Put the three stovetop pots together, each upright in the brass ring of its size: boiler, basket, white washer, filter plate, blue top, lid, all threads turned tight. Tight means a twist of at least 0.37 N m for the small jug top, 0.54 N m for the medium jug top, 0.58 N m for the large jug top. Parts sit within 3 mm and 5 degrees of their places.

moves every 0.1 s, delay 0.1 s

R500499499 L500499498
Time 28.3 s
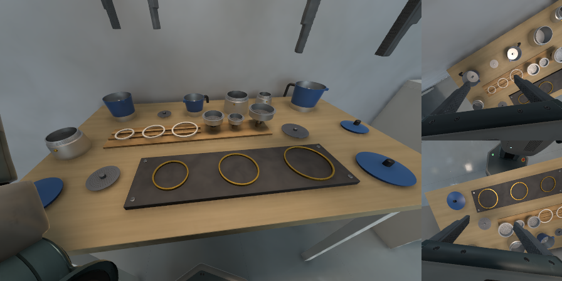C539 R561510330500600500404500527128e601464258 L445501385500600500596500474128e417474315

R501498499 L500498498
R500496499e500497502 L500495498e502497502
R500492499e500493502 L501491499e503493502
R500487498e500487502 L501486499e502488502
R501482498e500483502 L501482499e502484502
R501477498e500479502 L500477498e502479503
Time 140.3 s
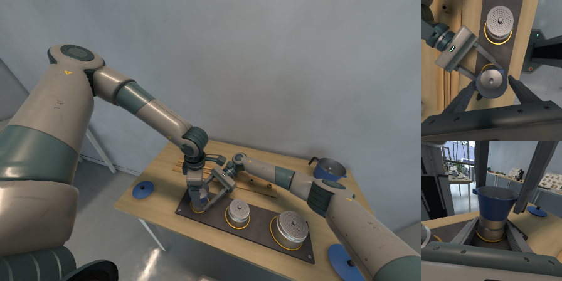C539 R486650328426534443439500579074e592604307 L488632329500600500498500400096e417522348

L501474499500486500500
L501477499500466500500e496484493
L501487498500446500500e500490496
L500496498500432501500e503494499
L501499499500428501500e503498501
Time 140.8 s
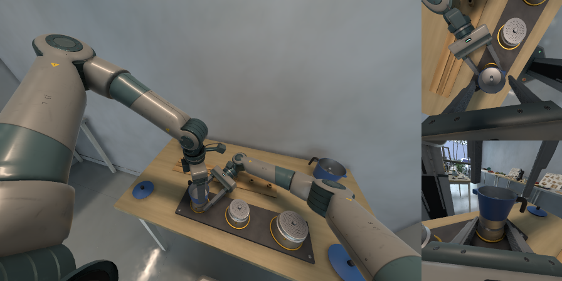C539 R486650328426534443439500579074e592604307 L488625329501600500538500408096e415517345

L501499499500427500500e503497500
L501499499500427500500
L500499498500426500500e502497499
L500499498500426500500
L501499499500426500500e503496499
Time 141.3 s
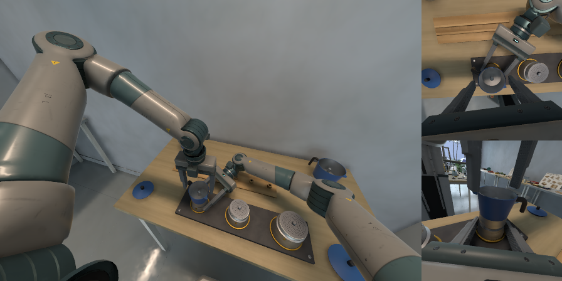C539 R486651328426534443439500579074e592604307 L488625329500600500599500488096e416515345

L501499499500427500500
L501499499500427500500e504495499
L500499499500426500500
L500499499500426500500e503495499
L500499498500426500500
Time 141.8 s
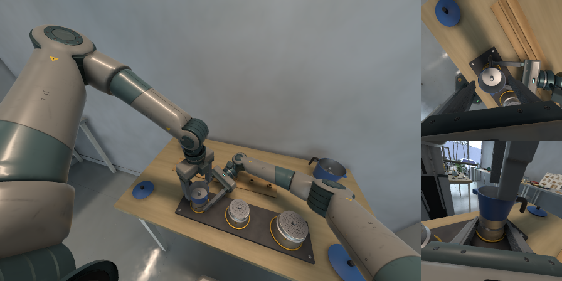C539 R486650328426534443439500579074e592604307 L488625330500600500559500581096e417513345

L501499498500427500500e504495499
L501500498500427500500
L501500499500427500500e504495499
L501499499500426500500
L500499499500426500500e505493498
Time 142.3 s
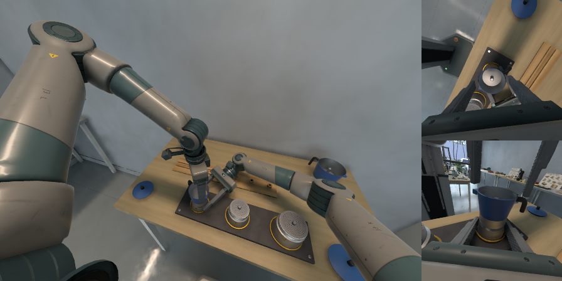C539 R486650328426534443439500579074e592604307 L488625329500600500459500591096e418511344

L500499498500426500500
L500499499500427500500e505494498
L501499498500427500500
L501499499500427501500e506494499
L500499499500426501500
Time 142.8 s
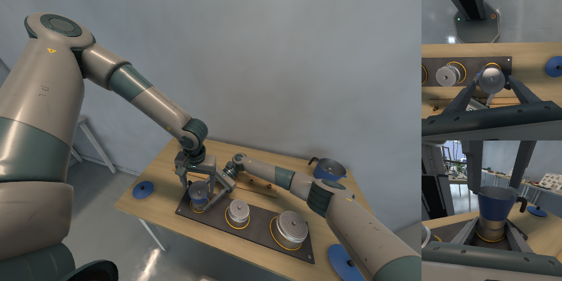C539 R486651328426534443439500579074e592604307 L488625329501600500400501508096e420509343

L500499499500426501500e506494498
L501503499500433500500
L501515498500455500500e500520510
L501524498500477500500e496537516
L500521498e495536515
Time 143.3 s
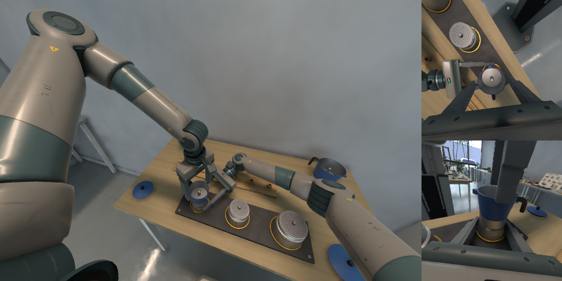C539 R486650328426534443439500579074e592604307 L488627330500600500432500427096e421508343

hold
hold
hold
hold
L500499499500500500460
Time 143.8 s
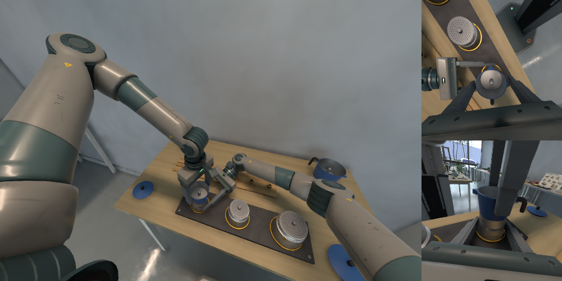C539 R486651328426534443439500579074e592604307 L488632329500600500434500425096e420516347

L500499499500500500460
L500499499500500500460
L500500499500500500490
L500500499501501500490
L500500499501516500490e494514503
L500500499501538500500
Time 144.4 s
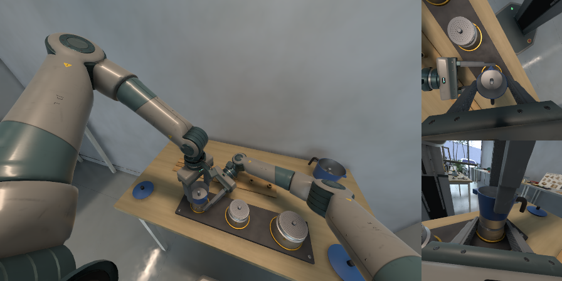C539 R486651328426534443439500579074e592604307 L488632329501600500434500425083e420517347

L500500499500559500500
L500500499500570500500
L501500499500573500500e500503501
L501500499500574500500
L501500499500574500500e500499501
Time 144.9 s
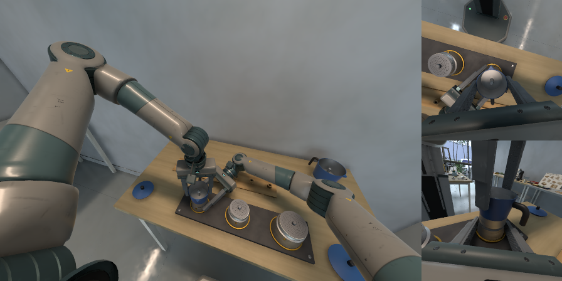C539 R486650328426534443439501579074e592604307 L488632329500600500400500501083e418520347

L501500499500575499500
L501500499500575499500e500499500
L501500499500575499500
L501500498500574499500e500499499
L501500498499574499500
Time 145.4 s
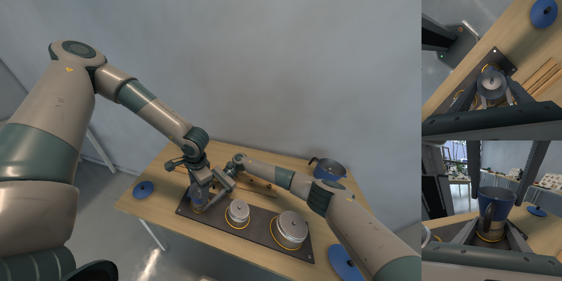C539 R486650328426534443439500579074e592604307 L488632330500600500454499589083e419520348

L501500498499574500500e499500501
L501500498499574500500e500500501
L501500498499575500500
L501500498500575500500e501500500
L500500498500575500500
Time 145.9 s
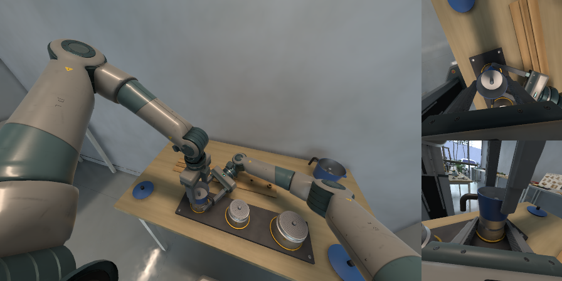C539 R486651328426534443439500579074e592604307 L488632330500600500555500583083e419519347

L500500498500574500500e501500500
L500500498500574501500
L500500498500574501500e504498501
L500500498500575501500
L500500498500575500500e502499500
